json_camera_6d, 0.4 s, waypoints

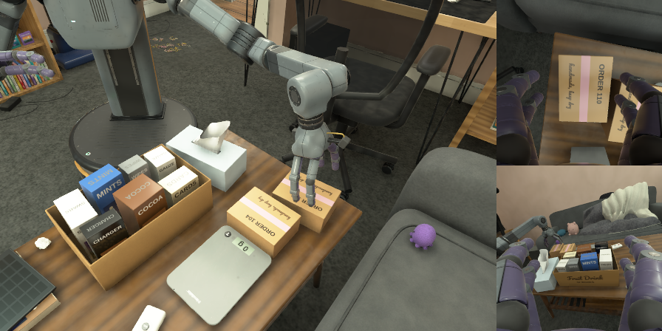R -560 -187 769, 85 42 -31, -52 73 -45, 151, tips 22 -87 176, 22 87 176, -22 87 176, -22 -87 176. L 187 40 882, 20 79 58, -55 58 -60, 138, tips 22 79 176, 22 -78 176, -22 -78 176, -22 78 176. Camera 755, 2 -72 -70
{"right": {"position": [-0.560, -0.187, 0.769], "rotation": [-0.035, -0.543, -0.839, -0.518, 0.728, -0.449], "gripper": 0.151, "thumb": [0.022, -0.087, 0.176], "index": [0.022, 0.087, 0.176], "middle": [-0.022, 0.087, 0.176], "ring": [-0.022, -0.087, 0.176]}, "left": {"position": [0.187, 0.040, 0.882], "rotation": [0.810, 0.200, -0.550, -0.552, 0.576, -0.603], "gripper": 0.138, "thumb": [0.022, 0.079, 0.176], "index": [0.022, -0.078, 0.176], "middle": [-0.022, -0.078, 0.176], "ring": [-0.022, 0.078, 0.176]}}

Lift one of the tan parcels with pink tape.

{"right": {"position": [-0.560, -0.187, 0.769], "rotation": [-0.036, -0.543, -0.839, -0.517, 0.728, -0.450], "gripper": 0.151, "thumb": [0.022, -0.087, 0.176], "index": [0.022, 0.087, 0.176], "middle": [-0.022, 0.087, 0.176], "ring": [-0.022, -0.087, 0.176]}, "left": {"position": [0.186, 0.046, 0.883], "rotation": [0.807, 0.195, -0.557, -0.556, 0.568, -0.607], "gripper": 0.138, "thumb": [0.022, 0.079, 0.176], "index": [0.022, -0.079, 0.176], "middle": [-0.022, -0.079, 0.176], "ring": [-0.022, 0.079, 0.176]}}
